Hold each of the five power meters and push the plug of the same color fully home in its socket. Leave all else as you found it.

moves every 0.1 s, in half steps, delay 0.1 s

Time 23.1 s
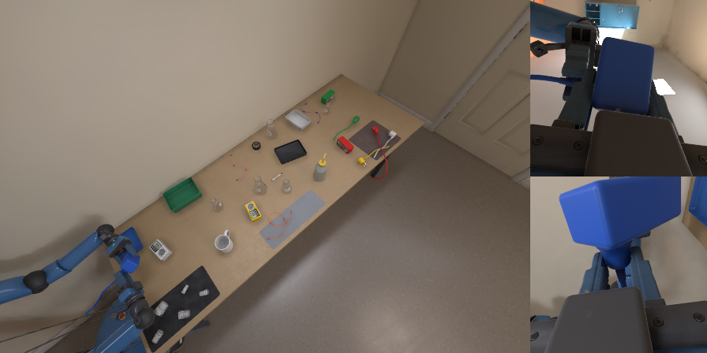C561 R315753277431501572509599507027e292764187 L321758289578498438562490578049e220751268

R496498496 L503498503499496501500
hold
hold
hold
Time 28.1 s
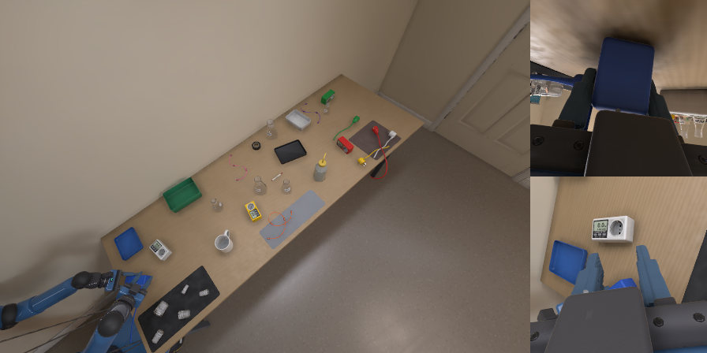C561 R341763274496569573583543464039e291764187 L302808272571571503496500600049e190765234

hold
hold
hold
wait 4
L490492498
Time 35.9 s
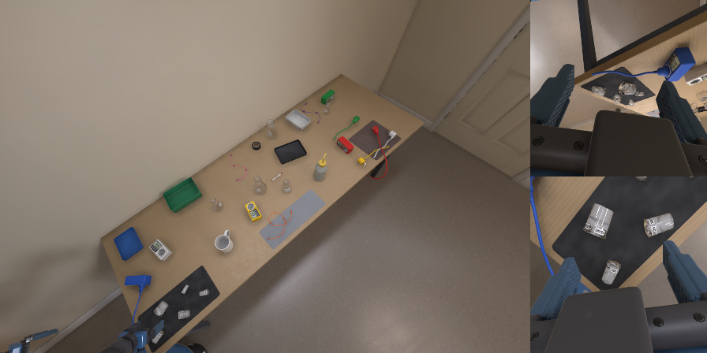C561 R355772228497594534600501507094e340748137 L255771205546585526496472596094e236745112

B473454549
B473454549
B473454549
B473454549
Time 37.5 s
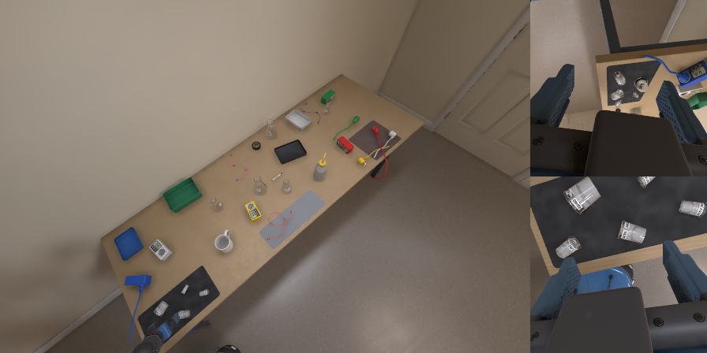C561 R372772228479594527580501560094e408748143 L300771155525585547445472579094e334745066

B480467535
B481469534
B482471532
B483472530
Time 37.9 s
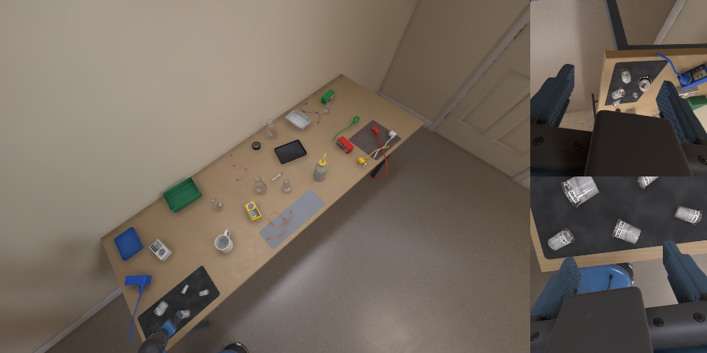C561 R375772229476594525573501568094e420748148 L311771149519585550437472572094e354745064

B484474527
B486477525
B487479523
B488481521
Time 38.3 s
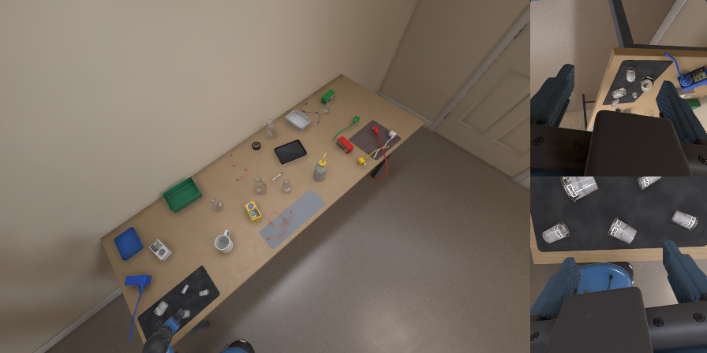C561 R377772230474594522567501574094e428748153 L320771145515585551431472567094e370745064

B489483519
B491485516
B492487513
B494490511
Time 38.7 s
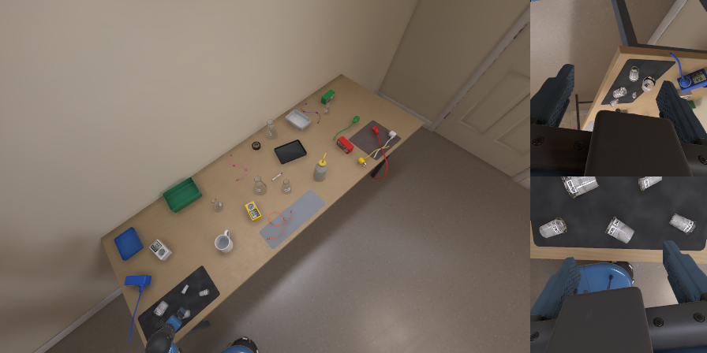C561 R378772231473594521563501577094e433748157 L327771143512585552427472563094e379745065

B495493509
B497495506
B498497503
hold
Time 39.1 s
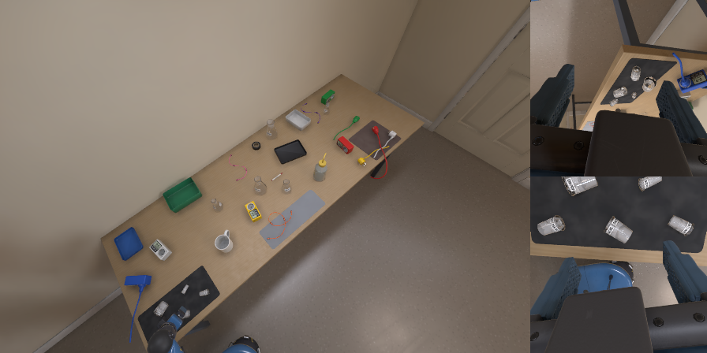C561 R379772232473594520561501579094e435748158 L329771142511585552426472561094e383745065

B499498500
B499495499
B499491499
B498488499
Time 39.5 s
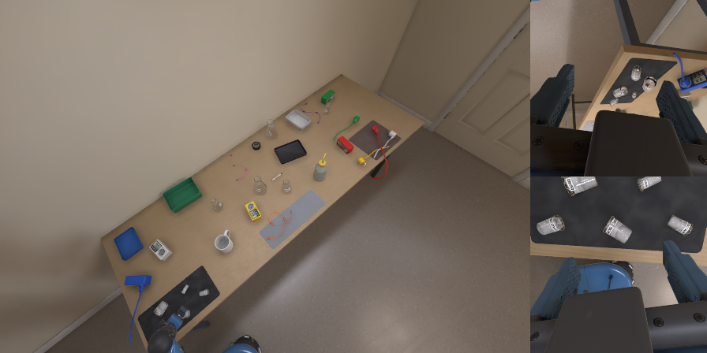C561 R380772232473594521561500579094e437748159 L330771143511585552426472561094e384745067

B497485499
B497483499
B497480499
B496477498
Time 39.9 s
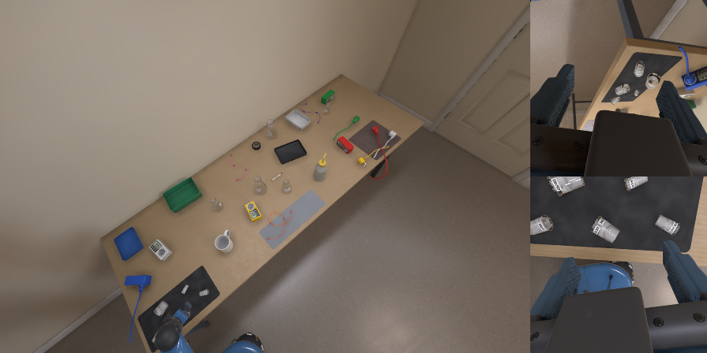C561 R386772237473594521562501579094e442748165 L336771148511585552426472561094e390745072

B495474498
B495471498
B494469497
B494467497
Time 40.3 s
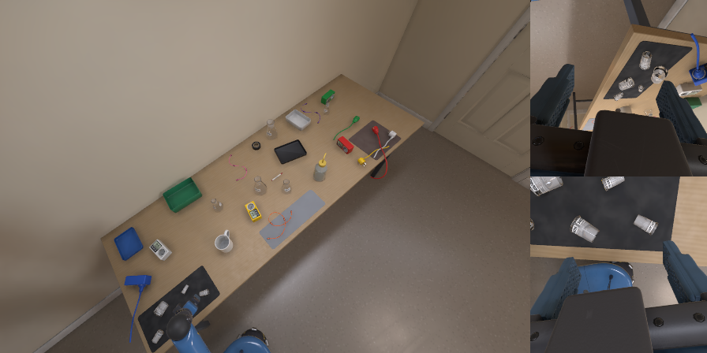C561 R395772246473594521562501578094e452748173 L345771156512585552426472562094e399745081

B494464497
B493461497
B492459497
B492458497
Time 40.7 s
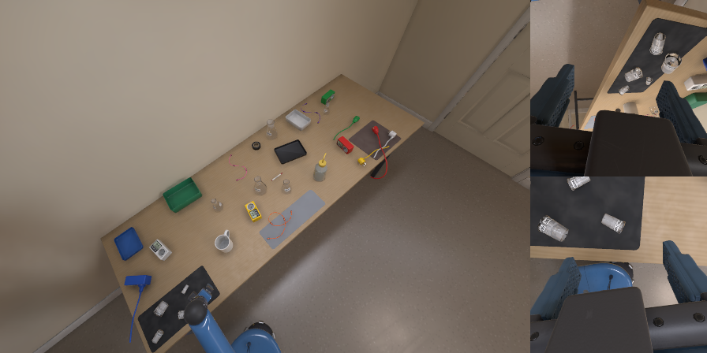C561 R409772257473594521563501578094e466748184 L357771168512585552427472563094e412745092

B492456497
B492453496
B492452496
B491451496
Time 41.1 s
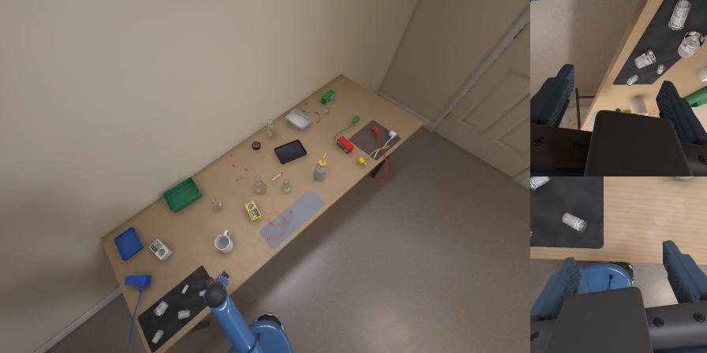C561 R426772270473594521564501577094e482748197 L373771182513585552428472563094e427745106

B491449496
B491448496
B490447496
B490446496
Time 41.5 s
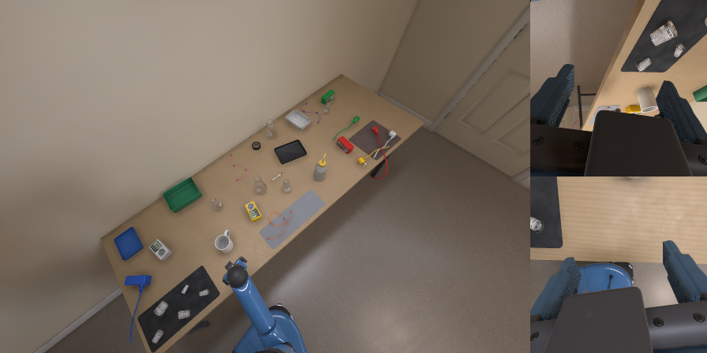C561 R445772286474594522565501576094e500748212 L391771198513585551428472564094e444745121

B490445496
B490445496
B490444496
B490444496
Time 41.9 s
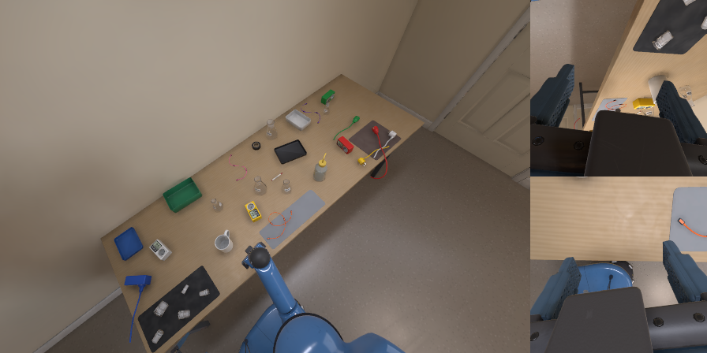C561 R466772302474594522566501575094e520748227 L411771215514585551429472565094e463745138

B490444495
B490445495
B490445496
B490445496
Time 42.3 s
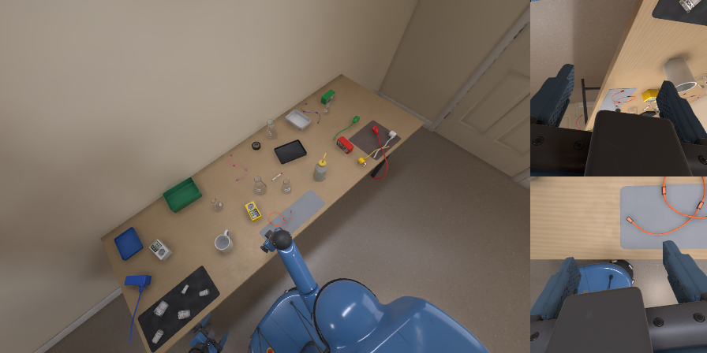C561 R487772318474594522567501575094e541748242 L431771232515585551430472566094e482745153

B490445496
B490447496
B491448496
B491449496
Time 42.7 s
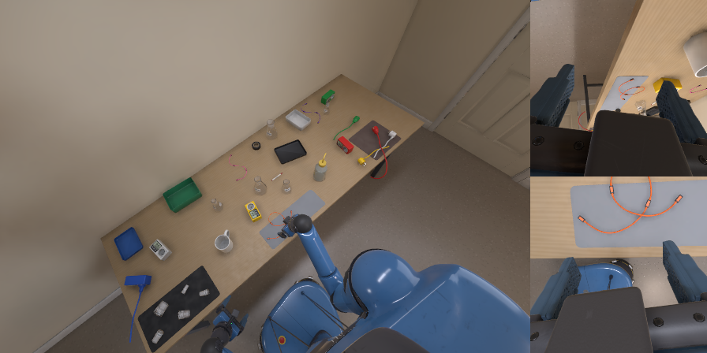C561 R508772333474594523568501574094e560748257 L451771248515585551431472567094e501745169

B491450496
B491451496
B492453496
B492455497
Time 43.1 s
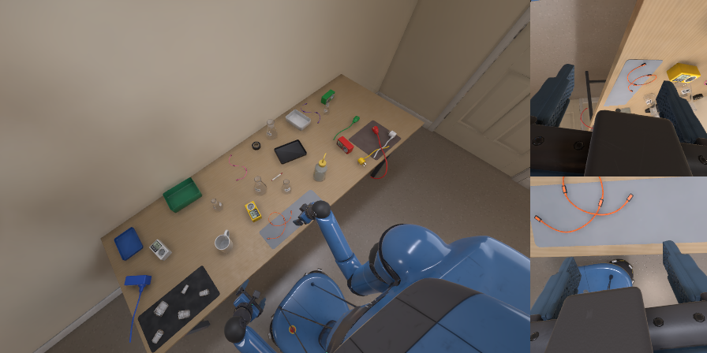C561 R527772347475594523568501573094e578748270 L469771262516585551432472568094e518745182

B492457497
B492459497
B493461497
B494463497
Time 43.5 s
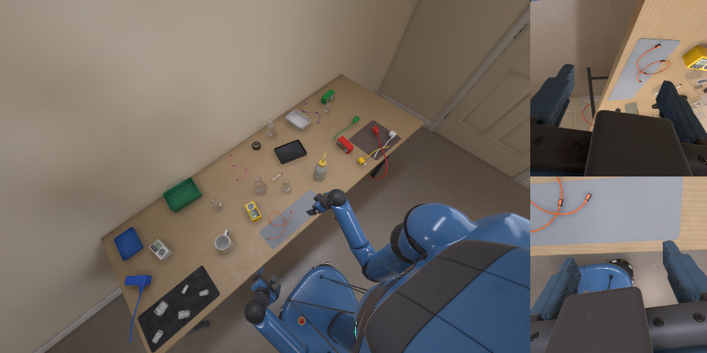C561 R544772358475594523569501572094e594748281 L485771274516585550433472568094e532745194

B494465497
B494468497
B495471498
B495473498
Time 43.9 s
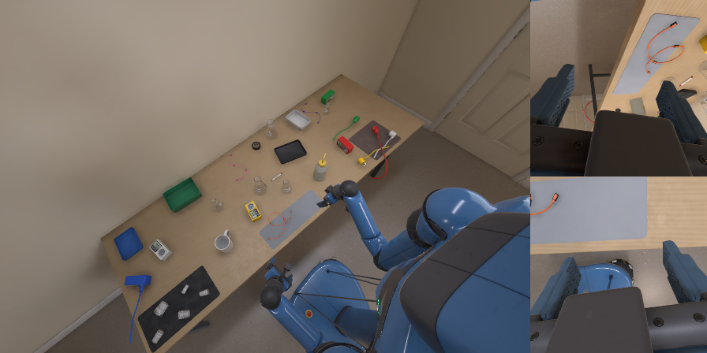C561 R557772368475594523570501572094e606748289 L498771284517585550433472569094e544745203

B495476498
B496479498
B497481499
B497484499
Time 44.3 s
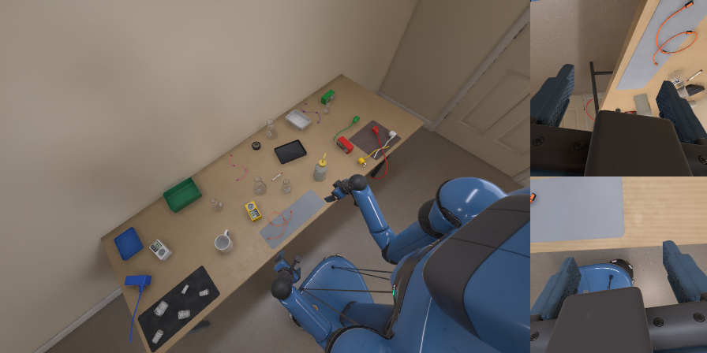C561 R567772374475594523570501571094e614748295 L507771290517585550434472569094e552745209

B498488499
B499491499
B499493499
hold
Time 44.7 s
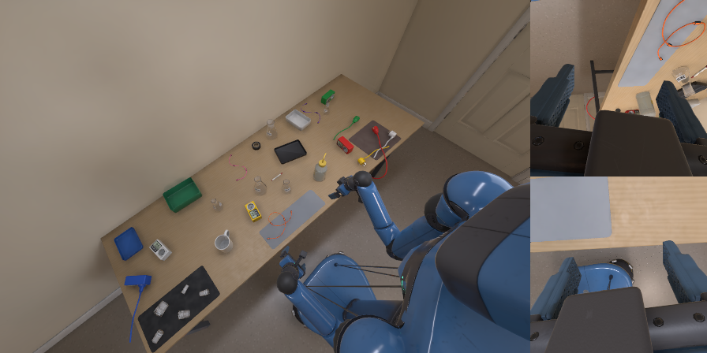C561 R571772377475594523570501571094e618748297 L511771294517585550434472570094e555745211

B500498500
B500497500
B500493500
B500489499
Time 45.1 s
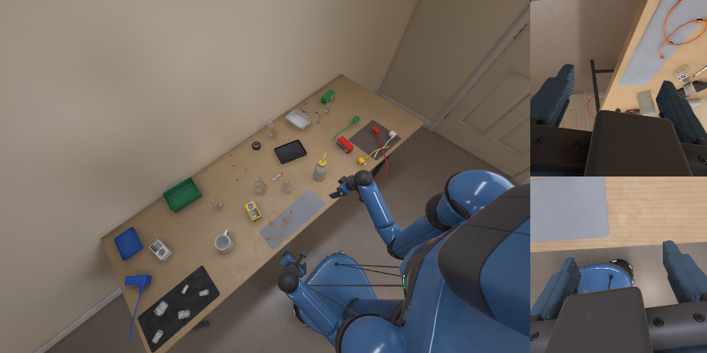C561 R572772377475594524570501571094e619748298 L512771295517585550434472570094e556745212

B500485499
B500482499
B501478499
B501475498
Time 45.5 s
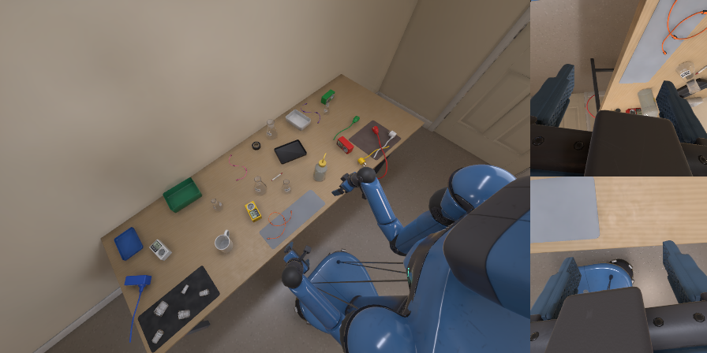C561 R577772383475594524571501571094e625748304 L517771300518585550434472570094e562745218

B500472498
B500469497
B501465497
B501462497
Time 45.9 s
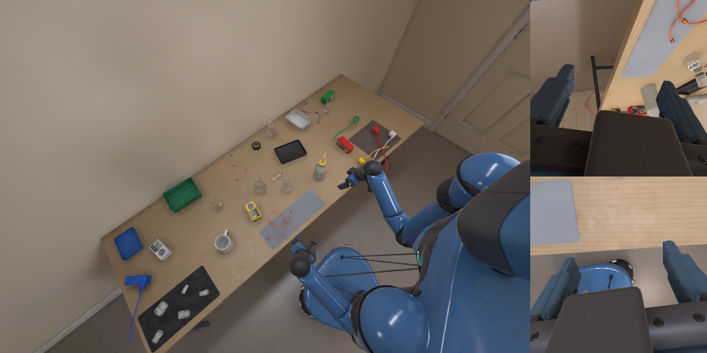C561 R587772392476594524571500570094e635748313 L526771310518585550434472570094e571745228

B500459497
B501456497
B501454497
B501452497
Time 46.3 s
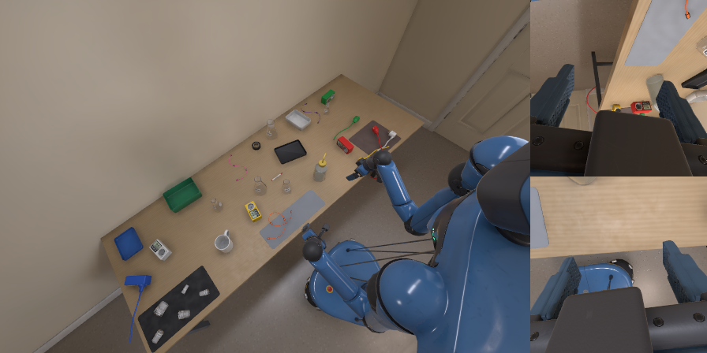C561 R601772406476594524572501570094e649748327 L540771324518585550435472571094e584745242

B500449496
B501447496
B501446496
B501444496
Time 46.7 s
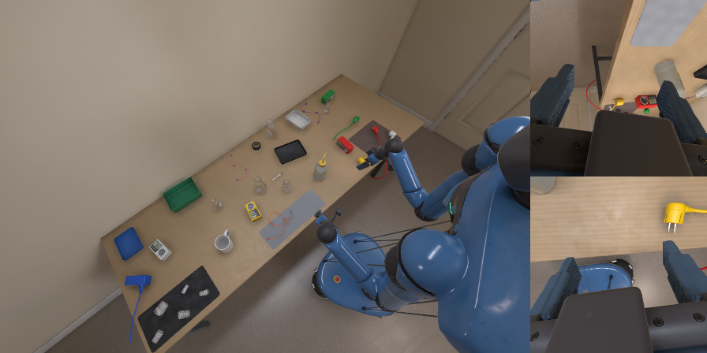C561 R619772422476594524573501569094e666748343 L556771341519585550436472572094e600745259

B501442496
B501441496
B501440496
B501439495
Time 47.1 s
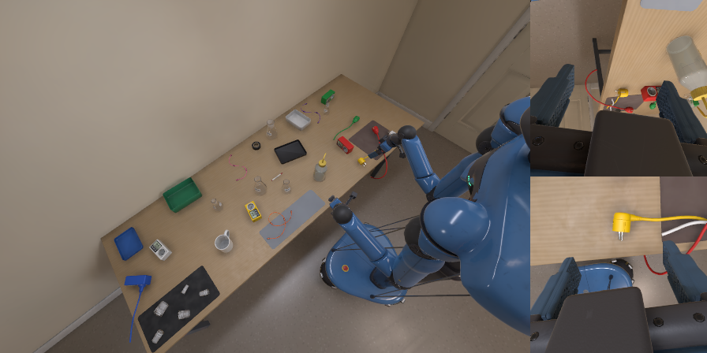C561 R639772440476594525573501568094e685748361 L575771360520585549437472572094e618745278

B501438495
B501438496
B501438496
B501439495
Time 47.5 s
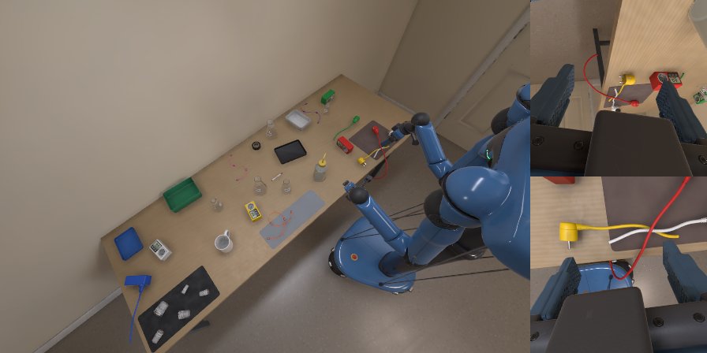C561 R661772459477594525574501567094e706748379 L596771380520585549438472573094e638745297

B500439495
B500439496
B501440496
B501441495
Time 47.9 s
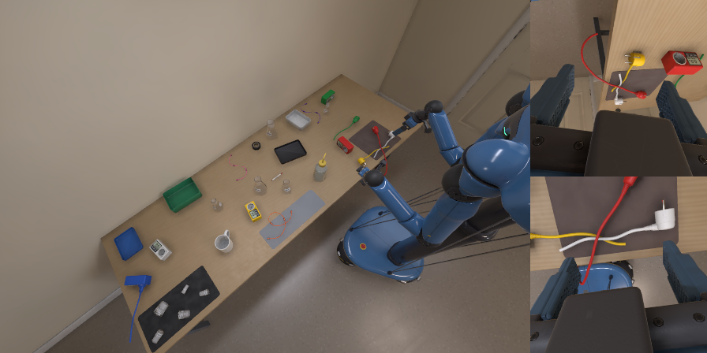C561 R683772477477594525575501566094e726748397 L617771399521585549439472574094e657745316

B501442496
B501443496
B501446496
B501448496
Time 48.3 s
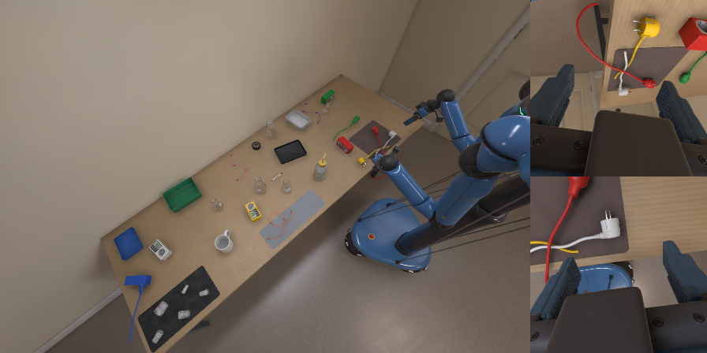C561 R703772495477594526576501565094e746748413 L636771417522585548440472575094e675745333

B501449496
B501451496
B500454497
B500456497
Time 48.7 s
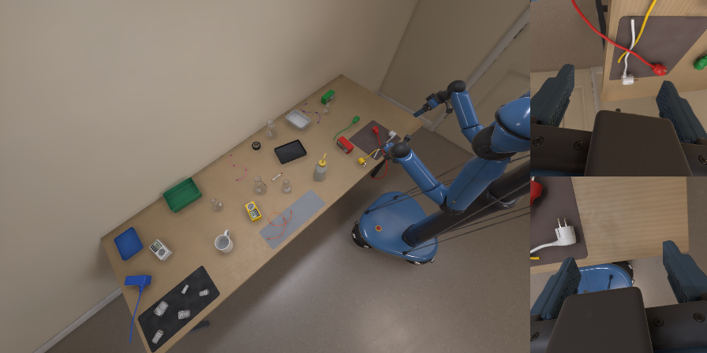C561 R721772509478594526577501564094e762748427 L653771433522585548441472576094e691745347

B501459497
B501462497
B501465498
B500468498
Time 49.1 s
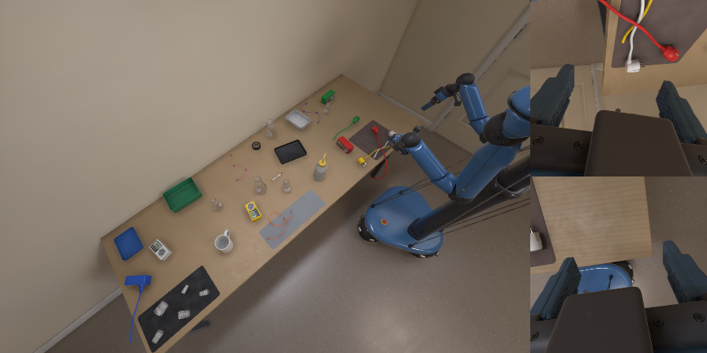C561 R736772521478594526578501563094e776748438 L668771445522585548441472576094e704745359

B500471498
B500475498
B501478498
B501482498
